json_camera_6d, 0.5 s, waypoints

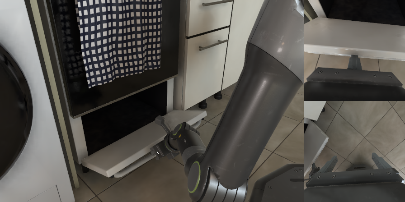R 449 -165 922, 2 88 48, 100 0 -4, 110. L 11 194 903, -45 42 79, 73 -34 60, 0. Camera 768, -2 -88 -48
{"right": {"position": [0.449, -0.165, 0.922], "rotation": [0.030, -0.477, 0.878, 0.999, -0.002, -0.035], "gripper": 0.110}, "left": {"position": [0.011, 0.194, 0.903], "rotation": [-0.517, -0.843, 0.149, 0.726, -0.340, 0.598], "gripper": 0.000}}

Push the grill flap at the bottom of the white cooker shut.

{"right": {"position": [0.448, -0.165, 0.922], "rotation": [0.030, -0.477, 0.878, 0.999, -0.002, -0.035], "gripper": 0.110}, "left": {"position": [-0.050, 0.074, 0.910], "rotation": [-0.513, -0.846, 0.144, 0.728, -0.340, 0.595], "gripper": 0.000}}
